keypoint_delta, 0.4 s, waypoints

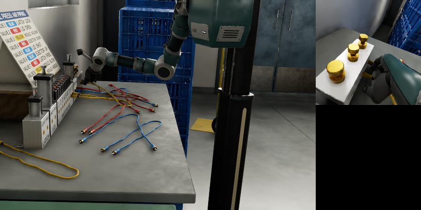R -365 453 1852, -41 91 -2, -10 -2 99, 0, tips 17 36 105, 18 58 108, 7 45 62, -10 44 55, -22 42 50. Base. Camera 492, 1 28 96, 100 -5 0

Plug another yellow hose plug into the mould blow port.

R500499499500500496499499505t505524483i507475479m500501499r500500500l500500499 B500500501
